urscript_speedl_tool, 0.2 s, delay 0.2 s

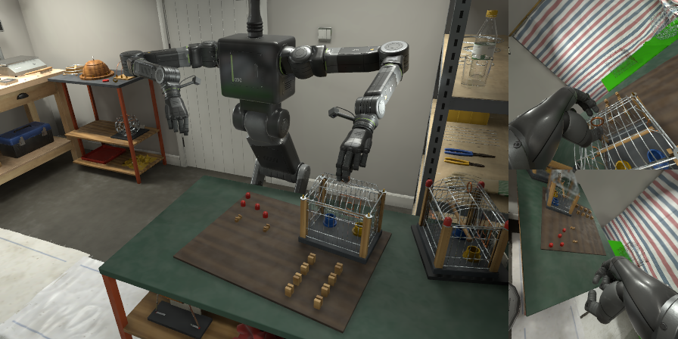R -281 533 1297, 0 100 0, 35 0 -94, 4, tips 17 33 106, 18 61 108, 6 43 74, -10 40 66, -22 39 59. L 233 529 937, -16 94 -29, 45 33 83, 28, tips 15 -26 124, 24 -68 125, 6 -68 125, -10 -40 66, -21 -39 59. Base. Camera 757, -2 47 88, 100 4 0

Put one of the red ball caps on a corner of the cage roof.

speedl(in_tool([0.000, 0.000, 0.000, 0.00, 0.00, 0.00]), a=5) # right
rq_move(245) # right
set_thumb([0.000, 0.000, 0.000]) # right
set_index([0.000, 0.000, 0.000]) # right
set_middle([0.000, 0.000, 0.000]) # right
set_ring([0.000, 0.000, 0.000]) # right
set_little([0.000, 0.000, 0.000]) # right
speedl(in_tool([0.032, -0.019, -0.058, -0.07, -0.03, 0.01]), a=5) # left
rq_move(182) # left
set_thumb([0.000, 0.000, 0.000]) # left
set_index([0.000, 0.000, 0.000]) # left
set_middle([0.000, 0.000, 0.000]) # left
set_ring([0.000, 0.000, 0.000]) # left
set_little([0.000, 0.000, 0.000]) # left
set_base([0.000, 0.000, 0.00])
